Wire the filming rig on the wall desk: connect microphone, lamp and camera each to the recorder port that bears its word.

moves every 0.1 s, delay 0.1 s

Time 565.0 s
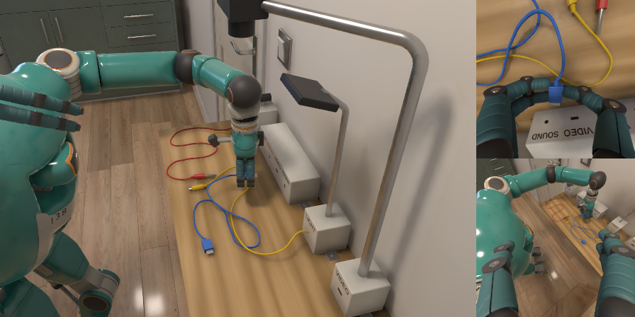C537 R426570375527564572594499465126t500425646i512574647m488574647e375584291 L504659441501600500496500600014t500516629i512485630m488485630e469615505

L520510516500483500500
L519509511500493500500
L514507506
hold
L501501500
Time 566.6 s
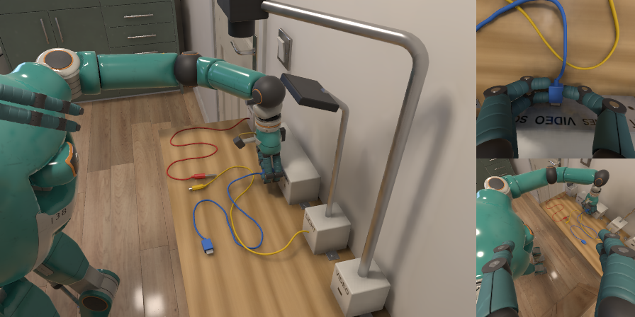C537 R426570375527564572594499465126t500425646i512574647m488574647e375584291 L517663448500600500478500597014t500516629i512485630m488485630e469616505

hold
hold
L503500501
L506500501
L507500502
L509500502
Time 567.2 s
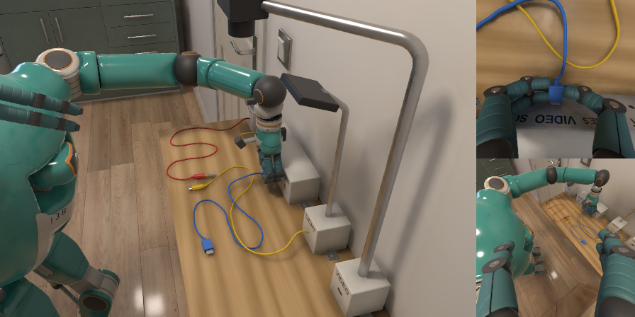C537 R426570375527564572594499465126t500425646i512574647m488574647e375584291 L518663448500600500478500597014t500517629i512485630m488485630e469616504

L510500503
L511500503
L513500504
L513501504
L511501503
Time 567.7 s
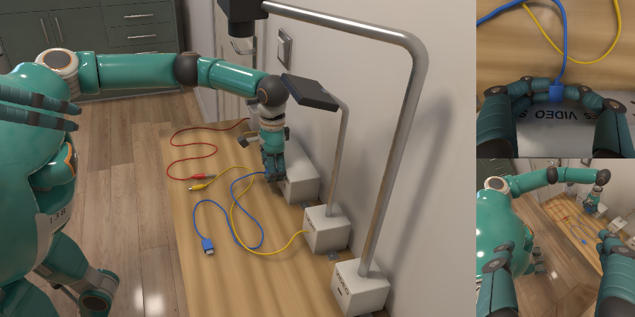C537 R425570375528564572594499465126t500425646i512574647m488574647e375584291 L519663449500600500479500598014t500517629i512485630m488486630e469616503

hold
hold
L506501502e500495500
L502501501
L500501500
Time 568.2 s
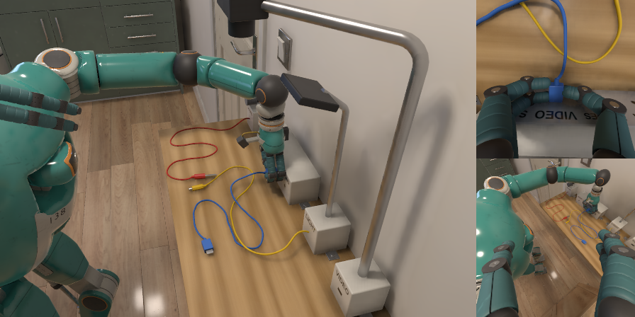C537 R426570375528564572594499465126t500425646i512574647m488574647e375584291 L519663449501600500479500598014t500517629i512485630m488486630e469615504

L499501500
hold
hold
Lt500484490i500513493m500514493
Lt500494497i500505498m500505498
Lt500501500i500499500m500499500
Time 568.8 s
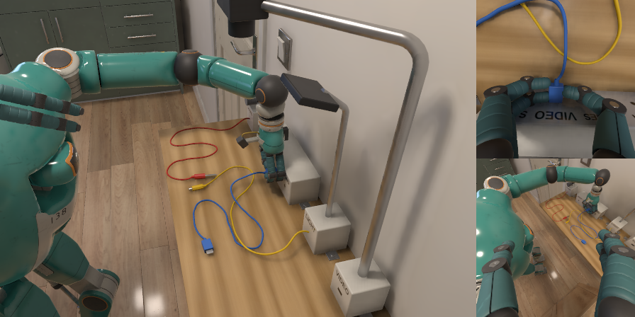C537 R426570375527564572594499465126t500425646i512574647m488574647e375584291 L519663449501600500478500598014t500517629i512485630m488485630e469615504

Lt500502500i500498500m500498500
Lt500504500i500496500m500497500
Lt500504500i500496500m500496500
Lt500506500i500494500m500493500
Lt500504500m500493500
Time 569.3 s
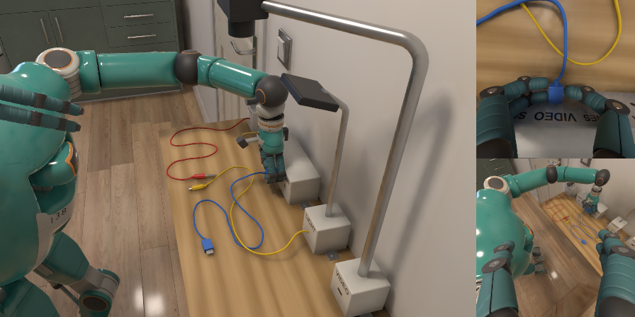C537 R426570375527564572594499465126t500425646i512574647m488574647e375584291 L519664449500600500478500597022t500521629i512481630m488482631e469615504

Lt500502500m500494500
Lm500496500
hold
L501499500
L499497500
L492489498
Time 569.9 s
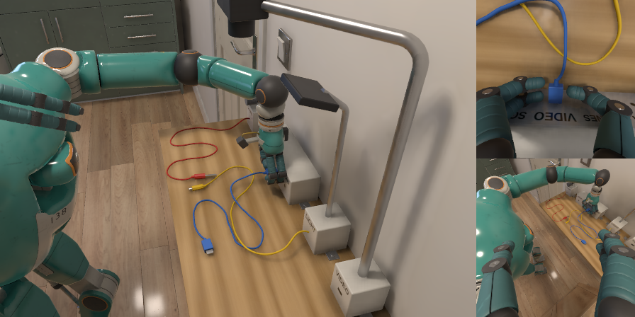C537 R426570375527564572594499465126t500425646i512574647m488574647e375584291 L519664449500600500478500597030t500524629i512478630m488475631e469615504

L483480498m500501500
L471474498500501499500m500502500
L461472500499502497500e493485525
L453477503498503495500m500502500e488481534
L447486506498504494500e485487535
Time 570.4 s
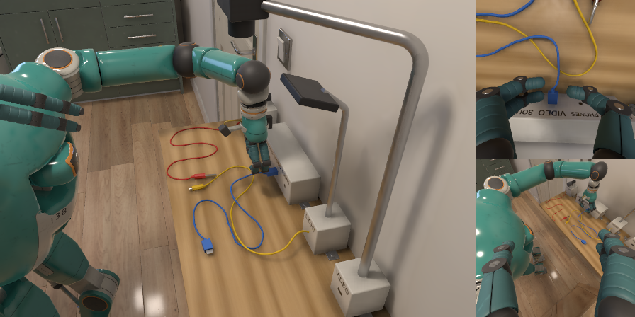C537 R426570375527564572594499465126t500425646i512574647m488574647e375584291 L507653448503600499479501598030t500524629i512478630m488476631e467610511

L444496509499505496500e485495531
L445507510500506501500e486501527
L453515510501506505500
L464520508502505507500
L478522505502503507500
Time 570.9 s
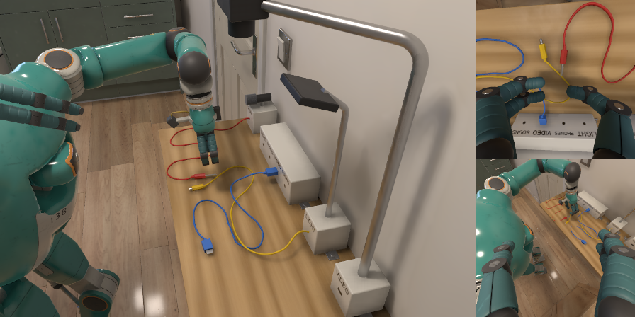C537 R426570375527564572594499465126t500425646i512574647m488574647e375584291 L480652453508600498489503599029t500524629i512477630m488477631e460607526

L488519503502502505500
L495512501
hold
hold
L500500500
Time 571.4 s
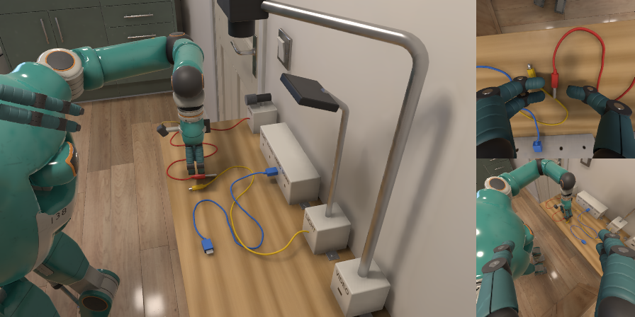C537 R426570375527564572594499465126t500425646i512574647m488574647e375584291 L473660454501600500492500600029t500524629i512477630m488477631e459611528

L500501500t500496500i500504500m500504500
L501506501500499501500t500499500i500501500m500501500
L501513501500498501500t500497499i500503499m500503499
L500518500500498500500t500501500i500501500m500501500
L500519500t500498499i500502499m500502499
L500516502t500498501i500501501m500501501
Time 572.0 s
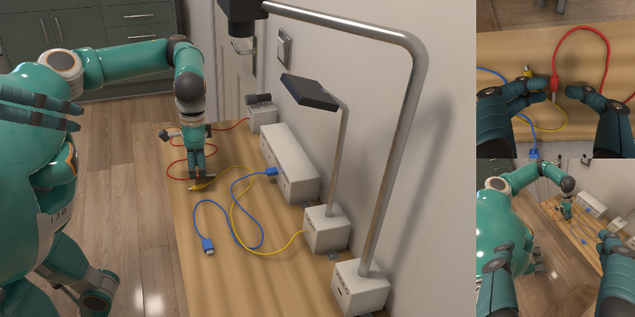C537 R426570375527564572594499465126t500425646i512574647m488574647e375584291 L473664455500600500490500599024t500521629i512480630m488480630e459614528

L500511503t500499500i500501500m500501500
L500507504t500499501i500501501
L499506504t500498500i500502500m500501500
L499506503t500496498i500504499m500503499
L500504501t500500501i500500501m500500501
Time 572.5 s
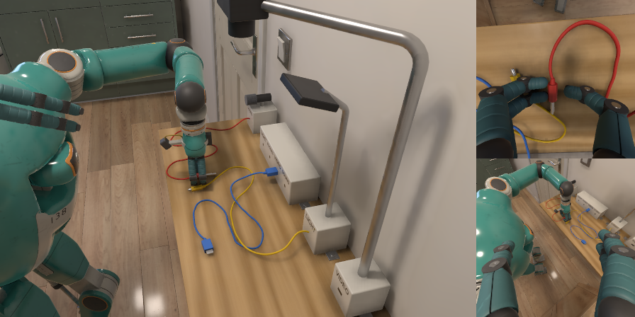C537 R426570375527564572594499465126t500425646i512574647m488574647e375584291 L473670456500600500489500599020t500519629i512482630m488482630e457617530

L500504501t500501501i500499501
hold
Lt500503502i500497502
Lm500498502
Lt500498502i500502502m500503502
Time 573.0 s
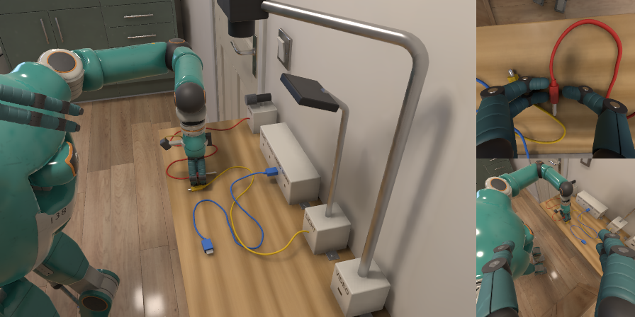C537 R426570375527564572594499465126t500425646i512574647m488574647e375584291 L473671456500600500489500599018t500518628i512483629m488483630e457617530

L500503501t500496501i500504501m500504501
L500503501
L500503501t500496500i500505500m500505500
Li500504500m500505500
Lt500502500i500500501m500500501
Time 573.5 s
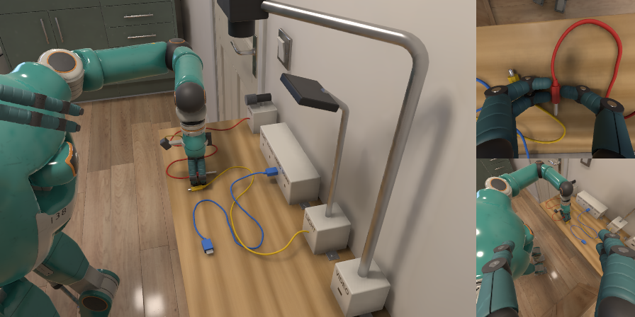C537 R426570375527564572594499465126t500425646i512574647m488574647e375584291 L473670456500600500489500599011t500515629i512487630m488487630e457617530

Lt500499499i500501499m500501499
Lt500497497i500503498m500502498
Lt500494497m500503498
Lt500495498
Li500504499m500504499
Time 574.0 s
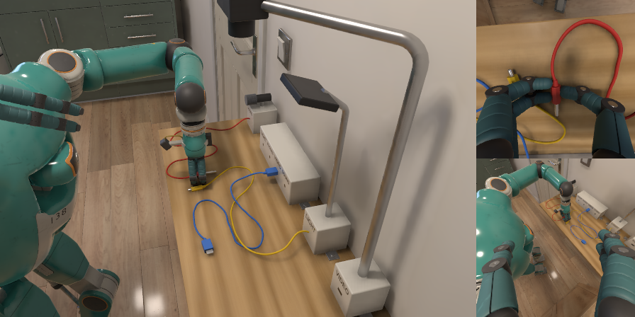C537 R426570375527564572594499465126t500425646i512574647m488574647e375584291 L473671456500600500489500599009t500514628i512487629m488488629e457617530

L500500500
L501490499
L504479496500499500500t500495498
L511472487499499498500t500497499i500503499m500503499
L518472478499499497500
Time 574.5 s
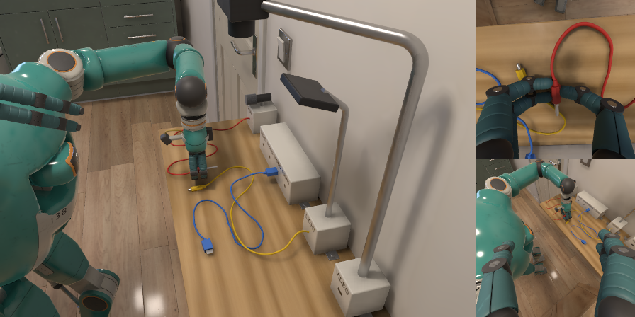C537 R426570375527564572594499465126t500425646i512574647m488574647e375584291 L474665455501600500489500599008t500514628i512488630m488488630e458615529

L527478471499499497500
L532487466499499498500
L535497465500499500500
L536504467501499501500
L534510472501499501500t500496498i500504498m500504498
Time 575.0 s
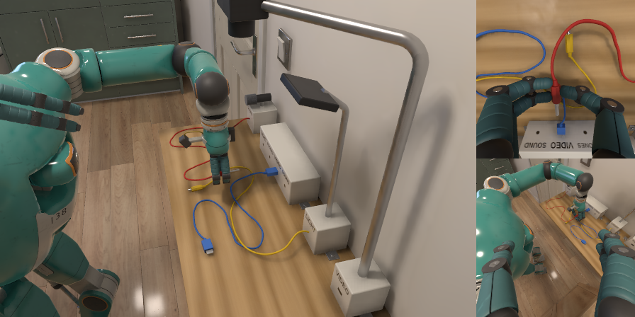C537 R426570375527564572594499465126t500425646i512574647m488574647e375584291 L490657438503600499487501599009t500514629i512488630m488488630e467612512

L529513478501499501500t500495498
L523514487i500505498
L516513494m500505498
L508508498m500504498
L502503500500500500500t500496499i500503499m500503499
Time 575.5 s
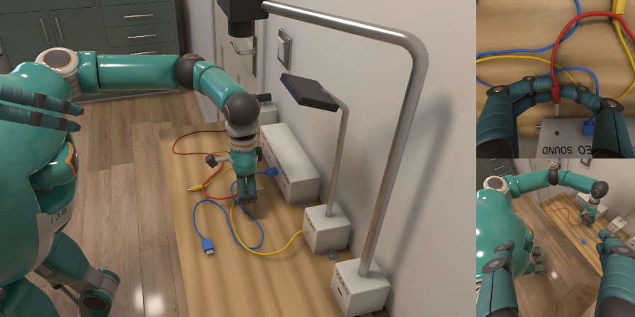C537 R426570375527564572594499465126t500425646i512574647m488574647e375584291 L503664430501600500486500599008t500514629i512488630m488488630e471615497

L500500500
Lt500496498e500496501
hold
hold
hold
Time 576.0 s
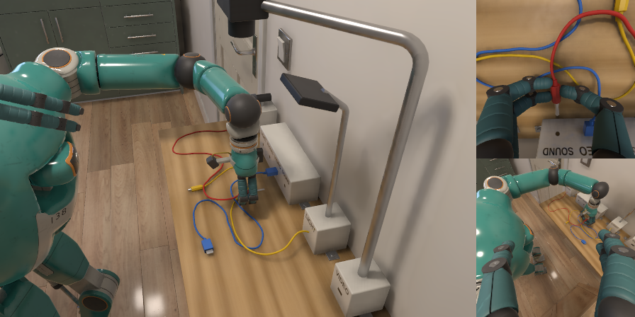C537 R426570375527564572594499465126t500425646i512574647m488574647e375584291 L503664430501600500486500599008t500514629i512488630m488488630e471614497

L507500502500501500500
L515499504500502500500
L519499505500502500500
L519499505
L516499504
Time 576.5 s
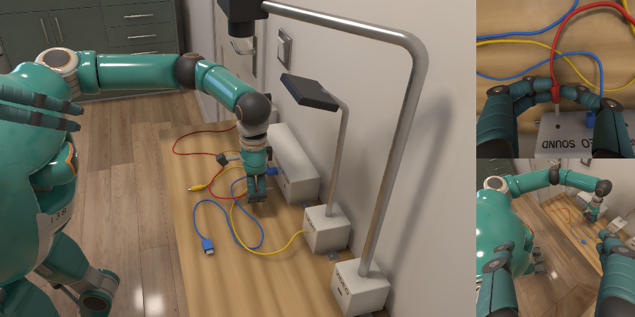C537 R426570375527564572594499465126t500425646i512574647m488574647e375584291 L509664431500600500488500599008t500514629i512488630m488488630e471614496

L513500503
L510500502
L507500501
L507500501
L508500502
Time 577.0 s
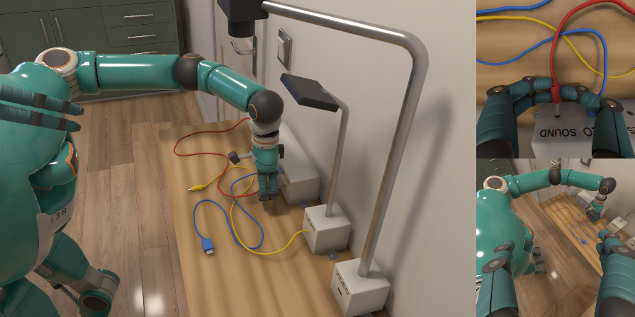C537 R426570375527564572594499465126t500425646i512574647m488574647e375584291 L515664432501600500488500599008t500514629i512488630m488488630e471613493

hold
L502500501
hold
L500500500
L500500500t500495497i500505497m500505497
L503500501t500490494i500509495m500509495
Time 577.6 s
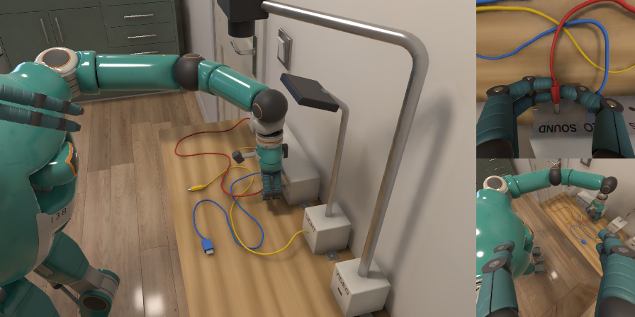C537 R426570375527564572594499465126t500425646i512574647m488574647e375584291 L517664433501600500488500599008t500514629i512488630m488488630e471613493

L507500502t500486491i500513493m500512493
L509500502
L509500502t500485490i500513493m500514493
L510500502t500483489i500515492m500515492
L511500503t500481487i500516490m500517490
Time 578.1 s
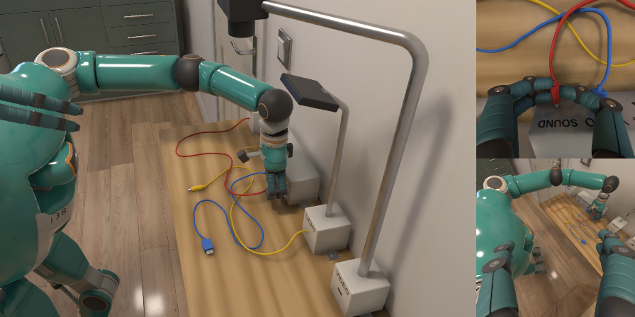C537 R426570375527564572594499465126t500425646i512574647m488574647e375584291 L520664433500600500488500599006t500512628i512489630m488489630e472612490

L513500504500500499500t500480486i500517490
L515500504
L515500504m500518489
L514500504
hold
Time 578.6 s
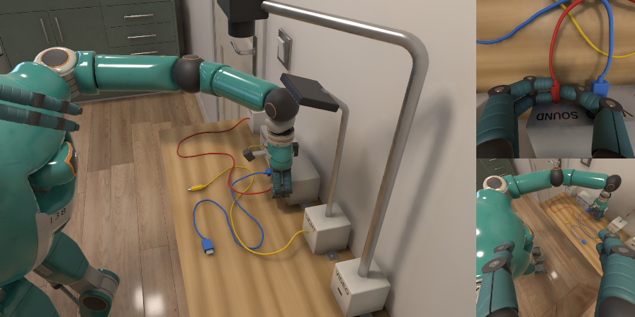C537 R426570375528564572594499465126t500425646i512574647m488574647e375584291 L522664434500600500489500599006t500512628i512489630m488489630e472612488

hold
hold
hold
L507500502
L502500501
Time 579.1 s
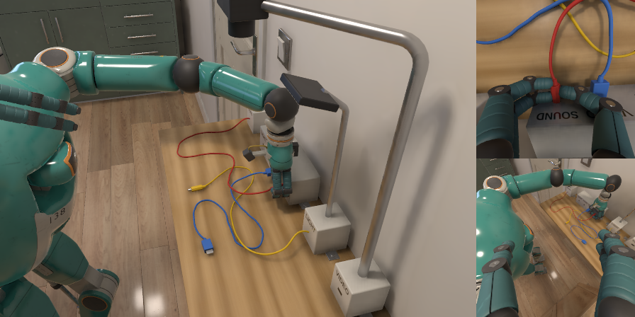C537 R425570375528564572594499465126t500425646i512574647m488574647e375584291 L522664434500600500490500599006t500512628i512489630m488489630e472612488

L500500500
L499500500
hold
Lt500481487m500517490
hold
Lt500480486i500517490m500518489
Lt500482487i500516491m500517490
Lt500488491i500511493m500511493
Lt500499498i500500498m500500498
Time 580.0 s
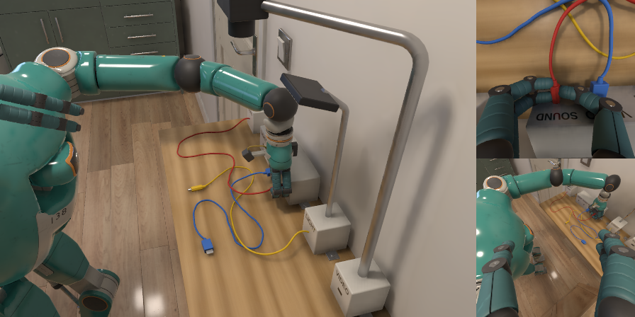C537 R426570375527564572594499465126t500425646i512574647m488574647e375584291 L522664434501600500489500599006t500512628i512489630m488489630e472612490

Lt500508501i500492500m500492500
Lt500509501i500491500m500491500
Lt500509502i500491501m500491501
Lt500505501i500495501m500495501
Lt500501500i500499500m500499500
Lt500501500
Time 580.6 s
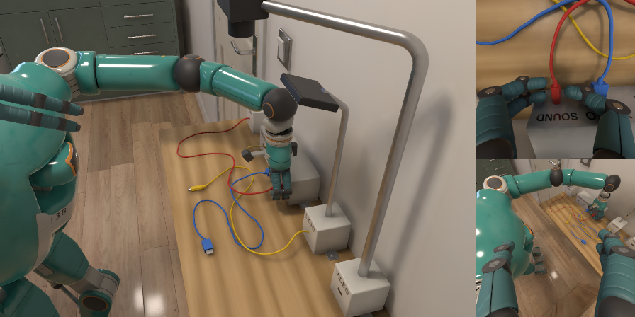C537 R426570375527564572594499465126t500425646i512574647m488574647e375584291 L522664434501600500489500599024t500521629i512479630m488479631e472612490

Li500501500
L499498500
L492490499
L484480499499502500500t500501501
L475475499498509497500e498489523
L470476500498517493500
